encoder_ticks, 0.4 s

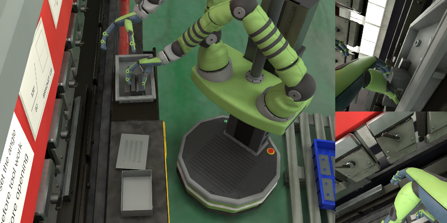R joints 36 -29 19 138 -26 12 93, 479 -372 296, 70 38 -60, 32 -92 -21, 118, tips 15 -28 141, 23 110 144, 6 110 144. L joints -83 63 -11 103 70 -49 -72, 405 -353 40, 71 13 -70, -50 78 -37, 51, tips 15 -10 148, 23 -76 145, 7 -77 145. Torso joints 467. Camera 1189 494 1275, -48 -41 -78, -67 74 2
2459,1717,2265,3613,1756,2181,3105,118,15,-28,141,23,110,144,6,110,144,1104,2768,1922,3222,2843,1488,1231,51,15,-10,148,23,-76,145,7,-77,145,467

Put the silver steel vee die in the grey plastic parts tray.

2459,1716,2265,3613,1756,2181,3105,118,15,-28,141,23,110,144,6,110,144,1106,2768,1923,3221,2841,1489,1235,55,15,-8,148,23,-79,145,7,-78,145,467
